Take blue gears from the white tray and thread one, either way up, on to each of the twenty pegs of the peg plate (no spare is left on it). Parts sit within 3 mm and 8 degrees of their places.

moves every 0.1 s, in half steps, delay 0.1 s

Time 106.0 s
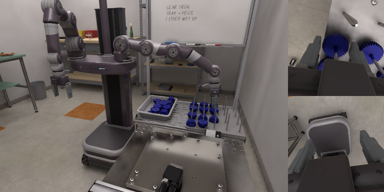C523 R376602492500600500406500534094e377479513 L613628502511599498475501403059e546540516

L494410502
L490402502
L477414503501508502500
L461440506501518502500
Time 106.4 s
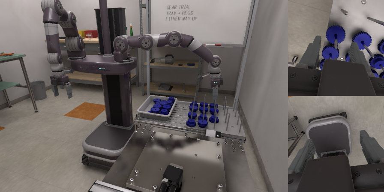C523 R376602492500600500406500534094e377479513 L612611503511599498474501403059e547523516

L445464509503528503500
L435482511503534503500
L427492512503538503500
L423496514503538503500
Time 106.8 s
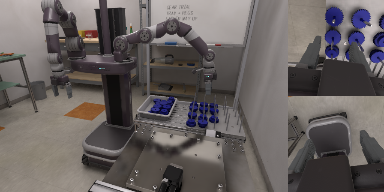C523 R376602492500600500406500534094e377479513 L601605504510599497455502411059e543505517

L423496514503538503500
L423498514503540503500
L421498514503540503500
L421498514503538503500
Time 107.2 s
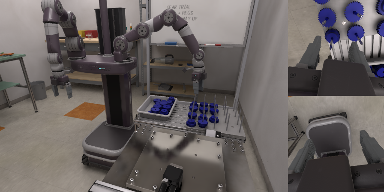C523 R376602492500600500406500534094e377479513 L585605507508600497432503427059e538494518

L423498514503538503500
L423502514504538505500
L423504514504538505500
L425506513502538504500
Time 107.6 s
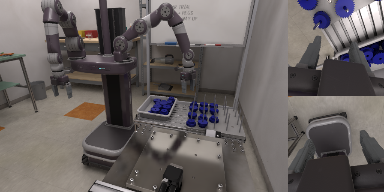C523 R376602492500600500406500534094e377479513 L570605509506600497414503448059e534487518

L423508514502538504500
L424510515503538503503
L425510513503538503500
L425510513503538503500
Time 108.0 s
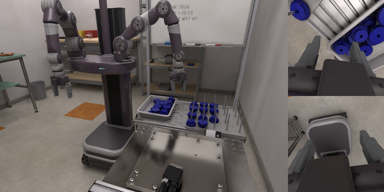C523 R376602492500600500406500534094e377479513 L554607512503600498403502474062e531483518

L423510514503538501500
L426510515503538501500
L424510515502538504500
L424512515502538504500
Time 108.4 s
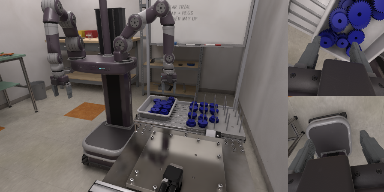C523 R376602492500600500406500534094e377479513 L539609515502600500400502501062e528482517

L431510512501534502500
L443508509501528502500
L467504505501516502500
L486500504
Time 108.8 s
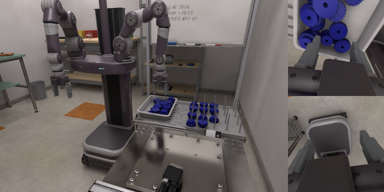C523 R376602492500600500406500534094e377479513 L526611517500600500403500524062e524484517

hold
hold
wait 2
L501500502
hold
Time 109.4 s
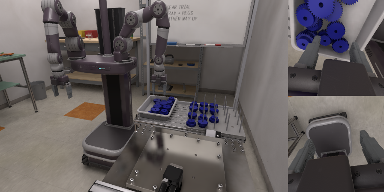C523 R376602492500600500406500534094e377479513 L525611517500600500403500525062e524484517

hold
hold
L500524500500506500497
L499552498500512500500
L499568498500510500500
